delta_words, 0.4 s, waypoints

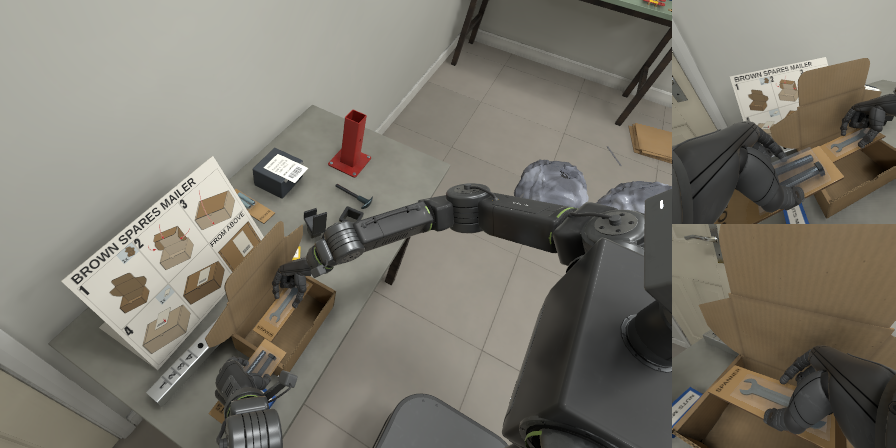R -51 841 436, -17 83 -53, -85 15 50, 23, tips 13 15 105, 14 63 106, 5 38 52, -9 37 47, -19 36 42. L -94 762 250, 28 85 45, 85 0 -53, 24, tips 12 -13 104, 12 -62 105, 5 -38 53, -9 -36 47, -18 -35 43. Base. Camera 975, 6 79 61, 100 -7 0

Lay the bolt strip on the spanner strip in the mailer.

R left 6 down 8 near 1 tipaway 0 close 15t503527492i503474491m500500500r500499500l500500501 L up 1 close 15t502475494i504523493m500500500r500500500l500500500 B500500500
